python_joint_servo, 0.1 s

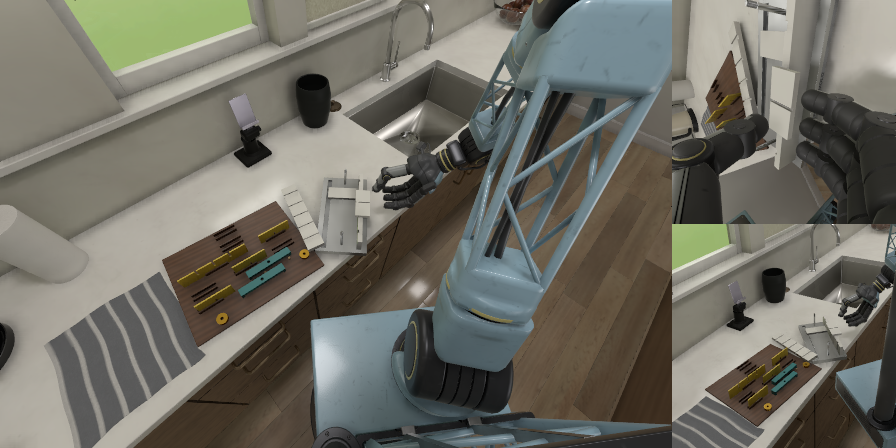R joints 17 24 -10 129 57 62 27, 533 -8 1040, 11 72 -68, -8 -68 -73, 31, tips 0 -28 176, 30 25 178, 0 26 178, -30 25 178. Torso joints 538. Camera 11 196 1677, 55 -6 -83, -11 -99 0
arm.servo_j([0.293, 0.414, -0.168, 2.255, 0.997, 1.086, 0.477])
arm.gripper.move(0.031)
arm.move_thumb(0.000, -0.028, 0.176)
arm.move_index(0.030, 0.025, 0.178)
arm.move_middle(0.000, 0.026, 0.178)
arm.move_ring(-0.030, 0.025, 0.178)
torso.move(0.538)

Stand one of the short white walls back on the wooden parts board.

arm.servo_j([0.390, 0.551, -0.130, 2.245, 1.102, 1.211, 0.327])
arm.move_thumb(0.000, -0.029, 0.176)
arm.move_index(0.030, 0.026, 0.178)
